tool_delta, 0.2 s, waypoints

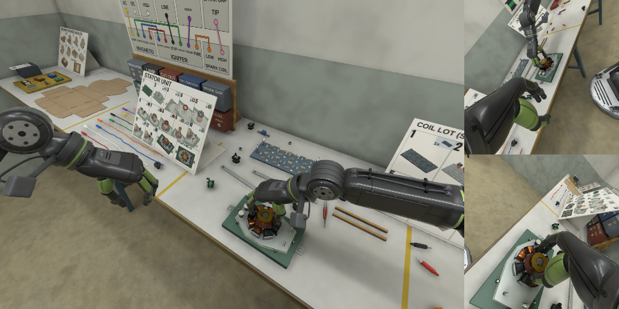R 92 509 324, -1 100 1, -85 -1 52, 51, tips 15 14 125, 24 79 125, 6 80 126, -10 40 65, -22 40 59. L -215 377 276, -1 100 -1, -96 -1 -26, 33, tips 15 -23 124, 24 -70 125, 6 -71 125, -10 -40 66, -22 -39 59. Base. Head 6 41. Camera 1382, 0 66 75, 100 0 0

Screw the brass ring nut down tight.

R500500501500500501490t500505500i500495501m500494500r500500501l501499500 L500500500500500500499t500500500m500499500r500500499l500500499 B500500500 E501500
